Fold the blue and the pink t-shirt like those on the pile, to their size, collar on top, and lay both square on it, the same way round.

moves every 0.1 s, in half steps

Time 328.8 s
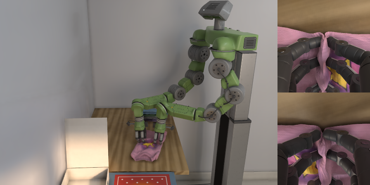C520 R500725635510599498523500597001t518490643i518507643m482509643r482492643e562653672 L527725628490599503477500403002t519510643i518491643m482490644r482509643e604658595

R504472501 L504472501
R501470501 L503470503t500480490m500530482r500470482
R501468501 L501468501i500530482
R501466501 L503466500501500501500m500531482r500469482
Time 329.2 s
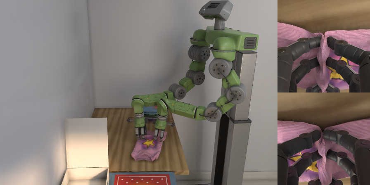C520 R500718635510599498523500597001t518490643i518507643m482509643r482492643e562651672 L528718628489599503477500403002t519509644i518491644m482490644r482509644e605656595

R503464503 L503464500m500531481
R501460501 L504462501
R501460501 L501460501500500503500t500480489i500531481r500469481
R501460501500500497500 L501458501
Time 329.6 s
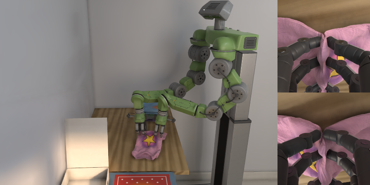C520 R500711635510599498523500597001t518490643i518507643m482509643r482492643e562649672 L528710628487599503477500403002t519509644i518491644m482490644r482509644e606654594

R501458501 L503460500500498503500
R500456500 L501456501
R501456501 L503458500500500503500
R501456501 L501456501
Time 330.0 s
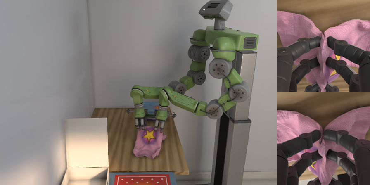C520 R500701635511599498523500597001t518490643i518507643m482509644r482492643e562646672 L528702628485599504477500403002t519509644i518491644m482490644r482509644e606652594

R503456500 L503458500501500504500
R503458500 L501456501501500504500
R501458501 L503458500501500504500
R500458500 L501458501500500503500
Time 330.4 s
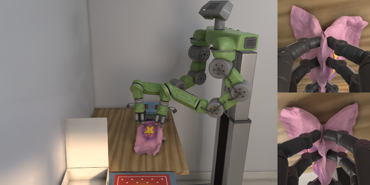C520 R500693635511599498523500597001t518490643i518507643m482509644r482492643e561642672 L528693628482598505477501403002t519509644i518491644m482490644r482509644e607649594

R500458500 L501460501499500504500
R501462501 L501462501
R501464501 L503464500501500504500
R503464500 L503464500
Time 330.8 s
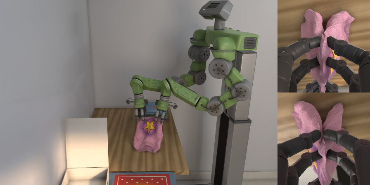C520 R500685635511599498523500597001t518490643i518507643m482509644r482492643e561638671 L528685628480598505477500403002t519509644i518491644m482490644r482509644e607647594

R503466500 L503466500500500503500
R503468500 L501468501500500503500
R501470501 L501472501
R500474500e499474499 L503474500500500503500e499496501
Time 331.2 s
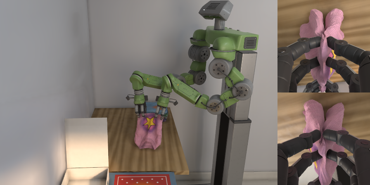C520 R500679635511599498523500597001t518490643i518507643m482509644r482492643e560633671 L528679628478597505477500403002t519509644i518491644m482490644r482509644e607644594

R501478501e500476500 L503476500e494506503
R501480501e500476500 L501480501e494508503
R501484501e500482500 L501484501501500501500e493506504
R501488501
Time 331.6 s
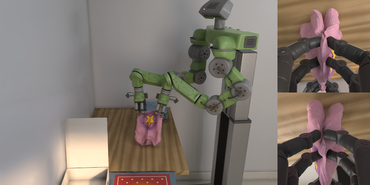C520 R500675635511599498523500597001t518490643i518507643m482509644r482492643e560628671 L528675628477597506477500403002t519509644i518491644m482490644r482509644e606645594

hold
hold
hold
hold
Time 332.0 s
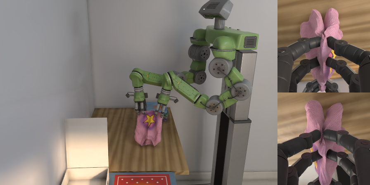C520 R500675635511599498523500597001t518490643i518507643m482509644r482492643e560628671 L528675628477597506477500403002t519509644i518491644m482490644r482509644e606645594

hold
hold
hold
hold
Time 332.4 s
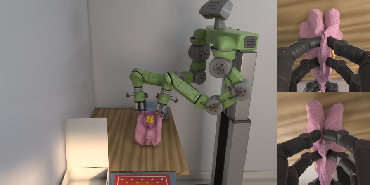C520 R500675635511599498523500597001t518490643i518507643m482509644r482492643e560628671 L528675628477597506477500403002t519509644i518491644m482490644r482509644e606645594

hold
hold
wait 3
R500496503499502501500 L499496501499504501500
R496494507497506503500 L496492501496506501500
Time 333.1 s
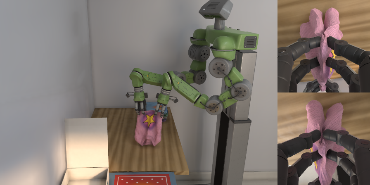C520 R500675635511599497524500597001t518490643i518507643m482509644r482492643e560628671 L527675628476597506476500403002t519509644i518491644m482490644r482509644e606645594

R495492511497510503500 L492492503496508501500
R495492514496512501500 L492492503496510501500
R493490516496512501500 L489490503496512501500
R492488514494512503500 L486488503494512500500
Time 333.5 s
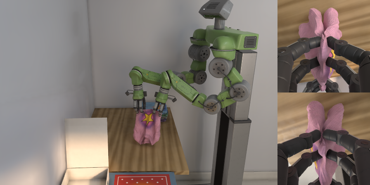C520 R498673638509599493532503595001t518490643i518507643m482509643r482492643e560629673 L525673629476597504468496405002t519509644i518491644m482490644r482509644e603645596

R490488516496514504500 L486488503493514502500
R489488517496514504500 L483488503493516502500
R488488519494516503500 L482486505493516502500
R488486521493518504500 L479484505493518502500
